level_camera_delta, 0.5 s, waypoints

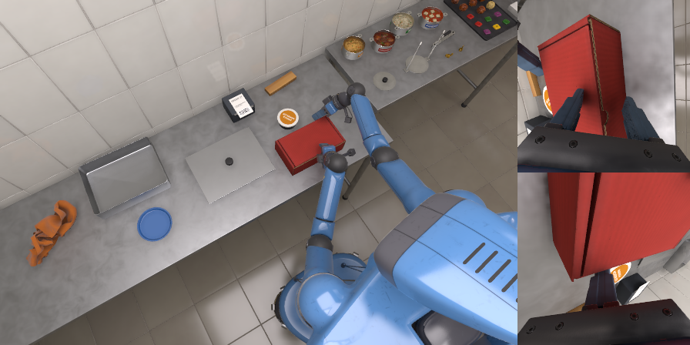R 228 1412 867, -65 76 -6, -49 -47 -74, 0. L 250 1416 684, -7 81 59, 10 59 -80, 63. Base. Camera 1496, -2 92 39, 100 2 0

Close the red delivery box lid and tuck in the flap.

R500500500 L500509500500500500500 B500500500
